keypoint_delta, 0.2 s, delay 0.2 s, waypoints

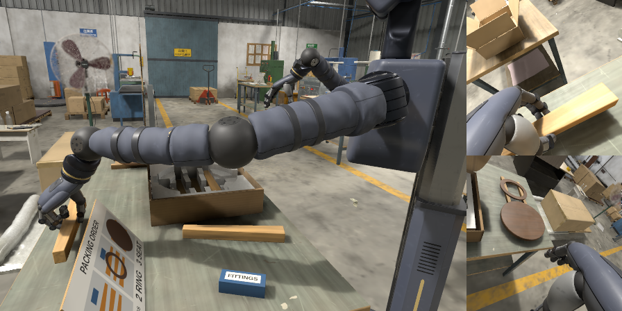R 196 162 1223, 0 100 0, -88 0 47, 96, tips 15 -12 123, 21 106 124, 4 106 125, -13 107 122, -28 104 102. L -382 369 625, 9 96 25, 94 -17 31, 25, tips 15 -28 124, 23 -68 125, 7 -68 124, -10 -40 61, -21 -40 55. Base. Camera 428, 1 30 95, 100 -3 0

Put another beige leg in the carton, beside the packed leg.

R501500500499499500499499500 L508447494487503495514498504t503473490i498515495m499513494r500500498l500499498 B500500500
